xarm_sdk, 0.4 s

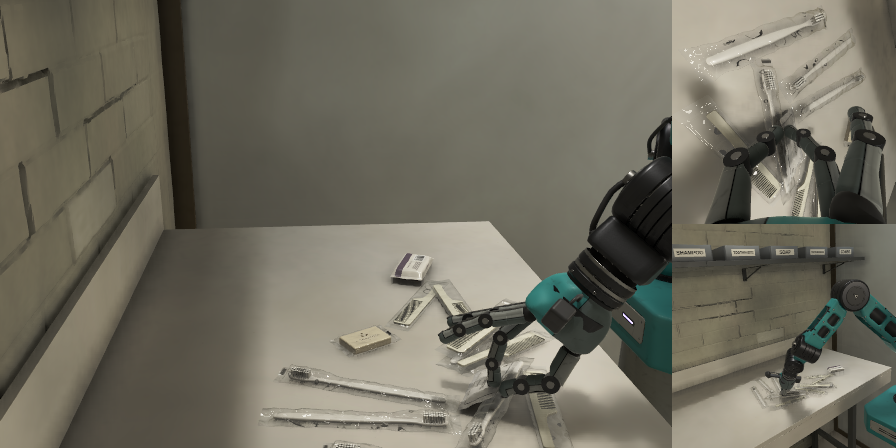R 414 363 42, 57 -10 -81, 65 -55 53, 0, tips 0 -8 122, 19 69 120, 0 6 125, -19 77 116. Camera 628 964 416, -7 -94 -32, -100 8 0
arm.set_servo_cartesian([413.7, 362.9, 41.7, 146.9, -14.3, 59.0])
arm.set_gripper_position(0)
arm.move_thumb(0.0, -7.6, 121.9)
arm.move_index(19.3, 68.8, 120.4)
arm.move_middle(0.0, 5.6, 124.8)
arm.move_ring(-19.3, 77.1, 116.0)

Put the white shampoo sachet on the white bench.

arm.set_servo_cartesian([420.4, 356.2, 59.6, 146.9, -14.3, 59.0])
arm.set_gripper_position(2)
arm.move_thumb(0.0, -0.7, 118.8)
arm.move_index(19.3, 69.4, 120.3)
arm.move_middle(0.0, -7.9, 118.4)
arm.move_ring(-19.3, 77.6, 116.0)
